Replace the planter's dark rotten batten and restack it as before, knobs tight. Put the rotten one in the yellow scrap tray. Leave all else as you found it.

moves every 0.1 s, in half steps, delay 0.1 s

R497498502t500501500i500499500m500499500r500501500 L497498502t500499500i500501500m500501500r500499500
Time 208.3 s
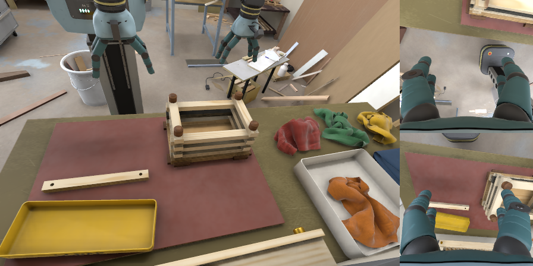C550 R460572364500600500595500532112t519434631i519566631m481566631r481434631e386510388 L544582417500600500405500468112t519566631i519434631m481434631r481566631e537538492

R488498504t500512500i500488500m500488500r500512500 Lt500488500i500512500m500512500r500488500
R476498509 L497496502e498492501
R449500520t500511500i500489500m500489500r500511500 L497492502t500489500i500511500m500511500r500489500e496480501
R419500533500498500500t500510499i500490499m500490499r500510499 L497488502t500489500i500511500m500511500r500489500e494474502
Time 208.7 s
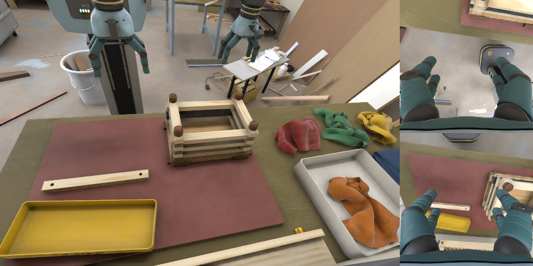C550 R457572365500600500595500532095t519445631i519556632m481556632r481444632e385509388 L544582416500600500405500468095t519555631i519444631m481444631r481556631e537538492

R391498543t500511500i500490500m500490500r500510500 L495484504t500489500i500511500m500511500r500489500e496480501
R372498551500498500500t500511500i500489500m500489500r500511500 L495482504t500489500i500511500m500511500r500489500e497486500
R363502555t500512500i500489500m500489500r500511500 L497482502t500489500i500511500m500511500r500489500
R359508558501498502500t500512500i500489500m500489500r500511500 L498482501t500489500i500511500m500511500r500489500
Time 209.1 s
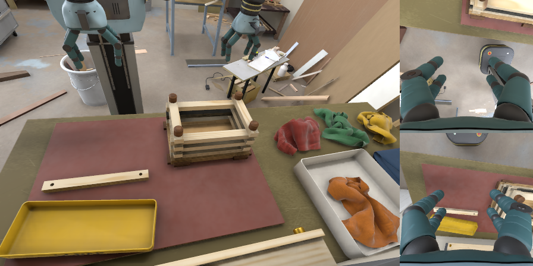C550 R439572372501600499595500533072t519457631i519545631m481545631r481455631e368502388 L544580417500600500405500468072t519543631i519455631m481455631r481545631e536534492

R365522556501496502500t500512500i500489500m500489500r500511500 L498484501t500489500i500511500m500511500r500489500
R374542551t500505500i500489500m500489500r500511500 L497486502t500495500i500511500m500511500r500489500
R397550541t500505500i500495500m500495500r500505500 L497488502t500495500i500505500m500505500r500495500
R425546531t500502500i500495500m500495500r500505500 L497490502i500505500m500505500r500495500
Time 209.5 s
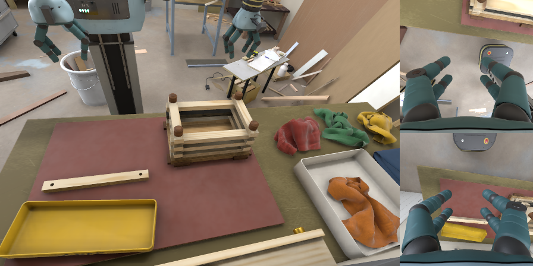C550 R416577382501600499594499534048t519469631i519533632m481533632r481467632e344500392 L544577417500600500405500468049t519532631i519467632m481467632r481533632e536533492

R456530519t500506499i500494499m500494499r500506499 L498492501t500494499i500507499m500507499r500493499
Rt500512497i500483496m500483496r500517496 L500496503t500487497i500519495m500519495r500481495
R492504503t500499500i500499500m500499500r500501500 Lt500499500i500501500m500501500r500499500
Rt500496500
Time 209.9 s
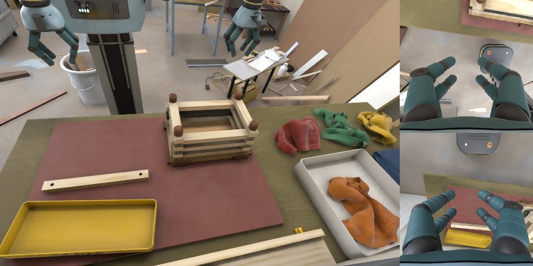C550 R409582385501600499594500534030t519477630i519523630m481523630r481477630e336502393 L544576417500600500405500468029t519523630i519478630m481478630r481522630e536532492

Rt500493501
Lt500503500
Li500498500m500498500r500502500
Lt500501500
R494498502 L495498504
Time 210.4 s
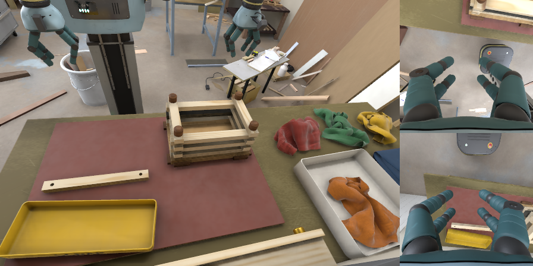C550 R409582385500600500594500534042t519471631i519529631m481529631r481471631e336502393 L544576417500600500405500468041t519529631i519471631m481471631r481529631e536532492

hold
hold
hold
L497498502
hold
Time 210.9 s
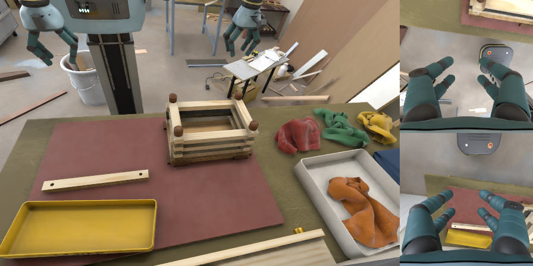C550 R408582385500600500594500534042t519471631i519529631m481529631r481471631e336502393 L543576417500600500405500468042t519529631i519471631m481471631r481529631e536533492

hold
L496500501498502501500
L496506501497506505500
L493516498493514511500
L488524494490522516500e508542501
L480534485486534521500e512560496
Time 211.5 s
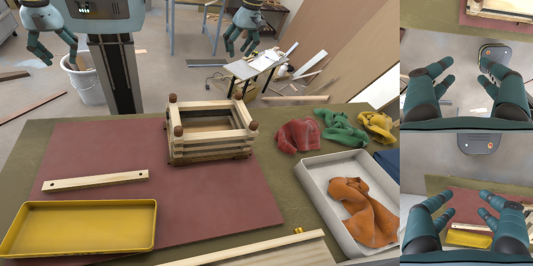C550 R408582385500600500594500534042t519471631i519529631m481529631r481471631e336502393 L543577417497600498404496472042t519529631i519471631m481471631r481529631e536535493

L466540473484544525500e515574483
L450542456480558526500e512584467
L429540436475570527500e516588446
L407532418471582525500e512578424
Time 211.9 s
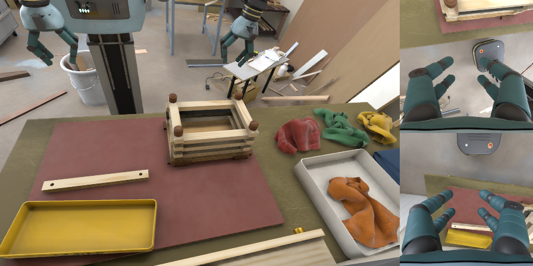C550 R408582385500600500594500534042t519471631i519529631m481529631r481471631e336502394 L538584412481598492402481498042t519529631i519471631m481471631r481529631e538546490

L386518404468594520500e507562403
L368502398466604512500e501542385
L357486399464610503500e493518368
L352474406467614493500e483496363
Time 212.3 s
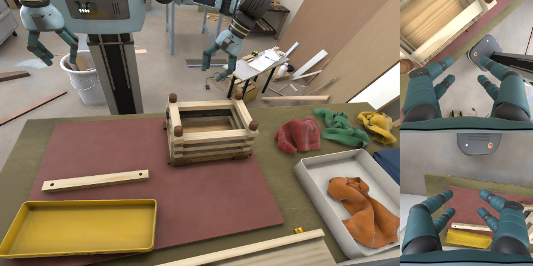C550 R408582385500600500594500534042t519471631i519529631m481529631r481471631e336502394 L519588396463592491420473553042t519529631i519471631m481471631r481529631e540559475

L354464419468614485500e474470365
L364460434471610477500e468442375
Re499502498 L382460451476602470500e460426389
L403462465480592465500e455418408
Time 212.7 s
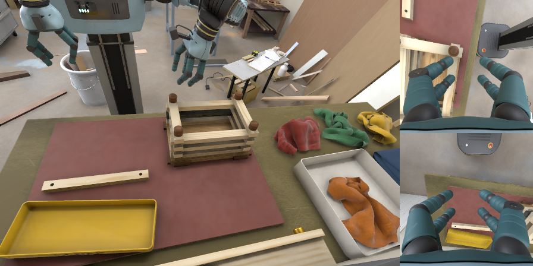C550 R408582385500600500594500534042t519471631i519529631m481529631r481471631e336502394 L494583381466594499473492596042t519529631i519471631m481471631r481529631e536555450

L425466473484578464500e452420423
L445470479488564466500e455424444
L462476487492550471500e461434460
L477482493494536477500e469450474
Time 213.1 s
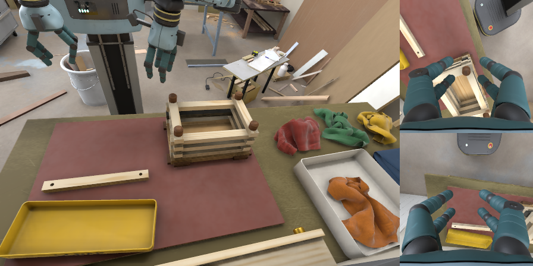C550 R408582385500600500594500534042t519471631i519529631m481529631r481471631e336502394 L480577375488599501523501597042t519529631i519471631m481471631r481529631e528541436

L488488497498522484500e480470485
L494494499498512491500e488484492
hold
hold
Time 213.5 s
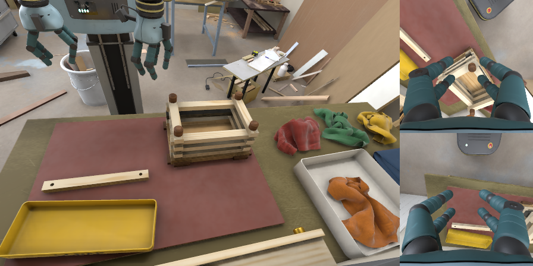C550 R408582385500600500594500534042t519471631i519529631m481529631r481471631e336502394 L477575373500600500540500592042t519529631i519471631m481471631r481529631e524534432

hold
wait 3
L502500503
hold
hold
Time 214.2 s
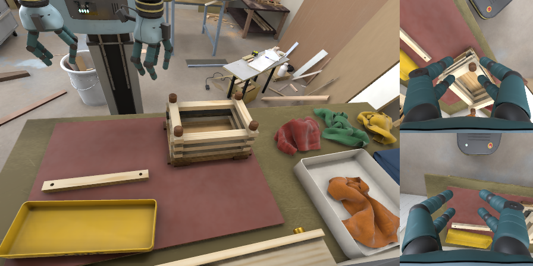C550 R408582385500600500594500534042t519471631i519529631m481529631r481471631e336502394 L477575373500600500541500591042t519529631i519471631m481471631r481529631e524533433

hold
L498498501
hold
B501502500
B503508498
B507516496
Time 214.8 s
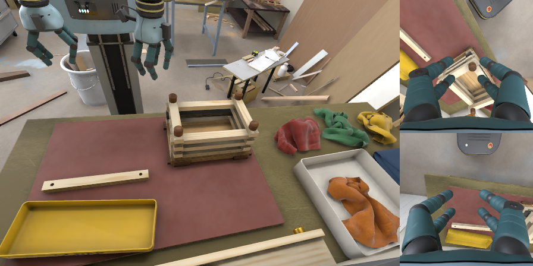C550 R408582385500600500594500534042t519471631i519529631m481529631r481471631e336502394 L477575373500600500541500591042t519529631i519471631m481471631r481529631e524533433

B512526494
B517535492
B520543489
B523550488
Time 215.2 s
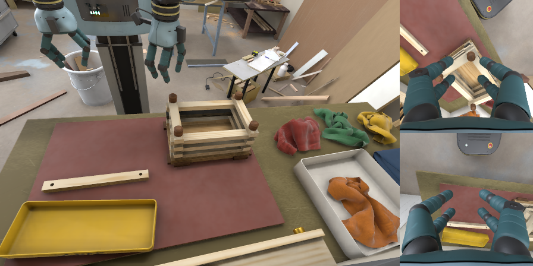C550 R419582383500600500595500532042t519471631i519529631m481529631r481471631e346502393 L489575370500600500543500590042t519529631i519471631m481471631r481529631e534534430

B526555487
B528559486
B529562485
B529563485
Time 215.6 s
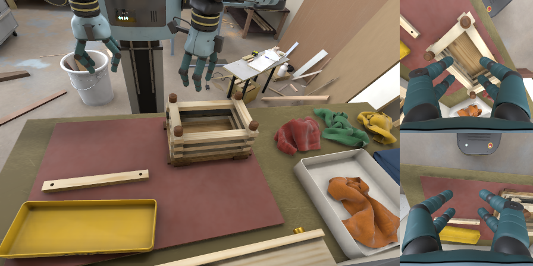C550 R442582380500600500596500528042t519471631i519529631m481529631r481471631e367503393 L511575364500600500546500589042t519529631i519471631m481471631r481529631e557534422

B530563485
B529561485
B527558486
B525554487
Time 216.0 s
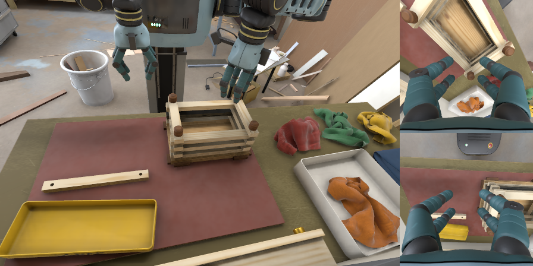C550 R468582375500600500597500524042t519471631i519529631m481529631r481471631e393502391 L535575356500600500550500587042t519529631i519471631m481471631r481529631e584533411

B523549489
B519541490
R496500501 B515533492
B511525494
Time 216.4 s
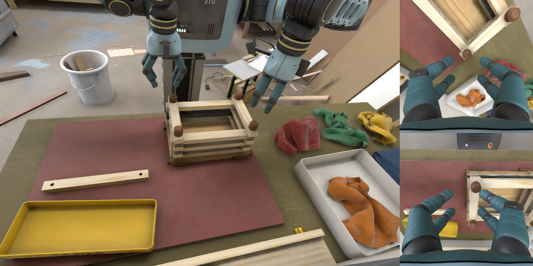C550 R486582370500600500598500521042t519471631i519529631m481529631r481471631e413502389 L554576349500600500553500585042t519529631i519471631m481471631r481529631e605533403

B508516496
hold
hold
hold
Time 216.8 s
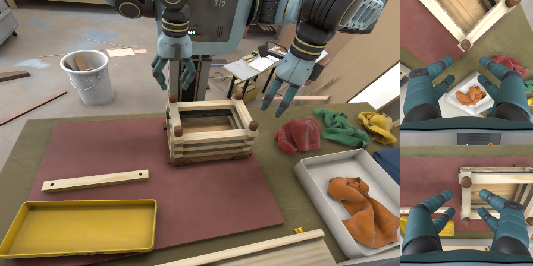C550 R491582369500600500598500520042t519471631i519529631m481529631r481471631e420503388 L558575347500600500554500584042t519529631i519471631m481471631r481529631e612533399

hold
hold
hold
R501504501 L501504501
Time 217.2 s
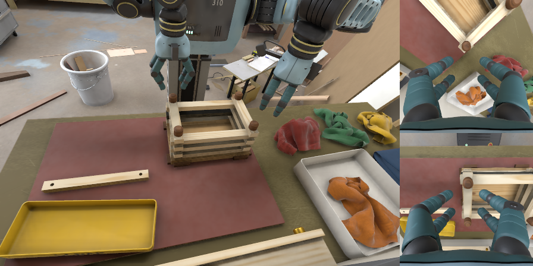C550 R490582369500600500598500520042t519471631i519529631m481529631r481471631e420502388 L557575347500600500554500584042t519529631i519471631m481471631r481529631e612533399

R499516501e501516499 L497514503e499516499
R497528503e501530499 L497528503e499530499
R497532503e500538500 L500532503e499538499
R500524503e500528500 L501524501
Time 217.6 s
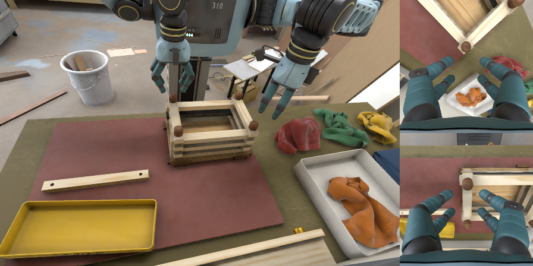C550 R490585369500600500598500520042t519471631i519529631m481529631r481471631e421505388 L557579347500600500554500584042t519529631i519471631m481471631r481529631e612536399

hold
R500502503
hold
hold
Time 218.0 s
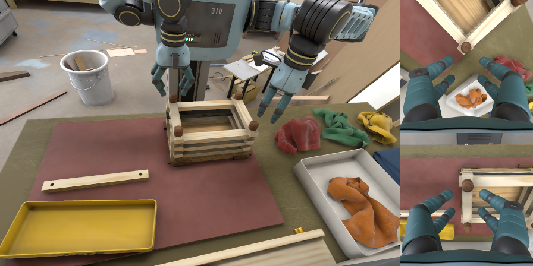C550 R491587369500600500598500520042t519471631i519529631m481529631r481471631e420508388 L558581347500600500554500584042t519529631i519471631m481471631r481529631e612539399

hold
E497500
E482502
E454505
E419508
